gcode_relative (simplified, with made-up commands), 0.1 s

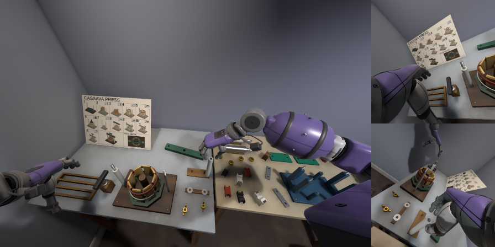R 399 -217 167, 1 0 -100, 41 91 0, 31, tips 15 24 125, 24 70 126, 7 69 126, -10 40 66. L 410 281 202, 0 0 -100, -100 0 0, 96, tips 15 24 116, 21 -118 116, 4 -118 118, -13 -119 114. Base. Camera 138 -25 606, 73 -22 -65, -29 -96 0

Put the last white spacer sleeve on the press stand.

T1 G91 G1 X0.0 Y0.0 Z-5.5 A0.0 B0.0 C0.0 S30.9
